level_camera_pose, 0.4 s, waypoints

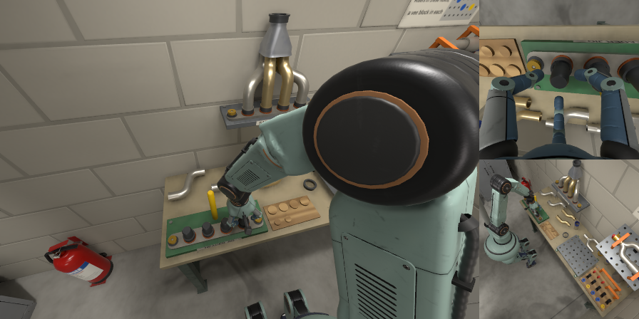R 14 605 317, 9 99 14, -96 5 28, 56, tips 0 -36 146, 31 18 147, -31 18 147. Base. Head -14 45. Camera 1461, 0 70 71, 100 0 0
R503651329509599514404505528056t500500500i500500500m500500500 B500500500 E500500

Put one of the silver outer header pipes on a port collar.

R498646346503598521402498521056t500500501i500501500
